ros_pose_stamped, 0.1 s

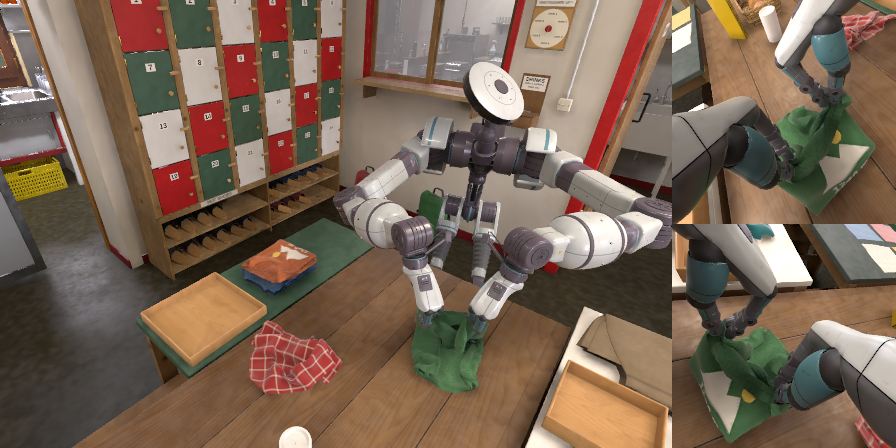R 838 -59 156, -36 -2 -93, 81 49 -32, 0, tips 21 46 154, 30 64 155, 6 64 154. L 809 75 159, -35 -4 -94, -89 33 32, 0, tips 22 -46 154, 29 -66 155, 6 -67 154. Base. Camera 1667 -10 902, -80 -32 -51, -38 93 2
right_pose: {position: {x: 0.8380, y: -0.0593, z: 0.1556}, orientation: {x: -0.495, y: -0.850, z: 0.099, w: 0.153}}
right_gripper: {position: 0.0000}
right_thumb: {thumb_x: 0.0207, thumb_y: 0.0463, thumb_z: 0.1544}
right_index: {index_x: 0.0302, index_y: 0.0637, index_z: 0.1552}
right_middle: {middle_x: 0.0062, middle_y: 0.0639, middle_z: 0.1541}
left_pose: {position: {x: 0.8089, y: 0.0750, z: 0.1589}, orientation: {x: 0.574, y: -0.799, z: -0.087, w: 0.157}}
left_gripper: {position: 0.0000}
left_thumb: {thumb_x: 0.0217, thumb_y: -0.0460, thumb_z: 0.1536}
left_index: {index_x: 0.0294, index_y: -0.0664, index_z: 0.1552}
left_middle: {middle_x: 0.0059, middle_y: -0.0665, middle_z: 0.1541}
base: {forward: 0.0000, left: 0.0000, turn_left: 0.000}

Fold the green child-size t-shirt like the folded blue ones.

right_pose: {position: {x: 0.8742, y: -0.0563, z: 0.1408}, orientation: {x: -0.493, y: -0.847, z: 0.109, w: 0.165}}
right_thumb: {thumb_x: 0.0229, thumb_y: 0.0625, thumb_z: 0.1494}
right_index: {index_x: 0.0292, index_y: 0.0518, index_z: 0.1516}
right_middle: {middle_x: 0.0064, middle_y: 0.0616, middle_z: 0.1530}
left_pose: {position: {x: 0.8394, y: 0.0780, z: 0.1441}, orientation: {x: 0.576, y: -0.793, z: -0.097, w: 0.172}}
left_thumb: {thumb_x: 0.0227, thumb_y: -0.0602, thumb_z: 0.1489}
left_index: {index_x: 0.0290, index_y: -0.0561, index_z: 0.1514}
left_middle: {middle_x: 0.0065, middle_y: -0.0625, middle_z: 0.1521}
